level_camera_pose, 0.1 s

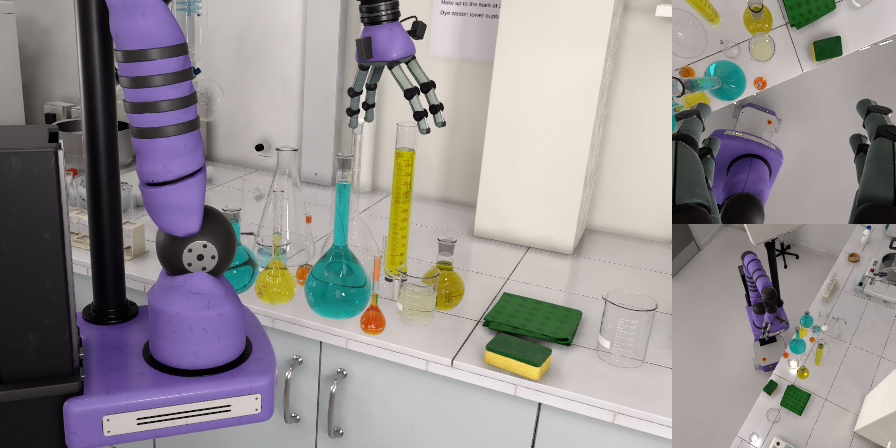R 102 211 1115, 21 98 3, 68 -12 -72, 126, tips 18 -74 147, 18 74 147, -18 74 147, -18 -74 147. Camera 601, 2 33 94, 100 -5 0
R525553529521598503568488428126t500500500i500500500m500500500r500500500

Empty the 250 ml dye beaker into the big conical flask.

R529561529509599511581499442126
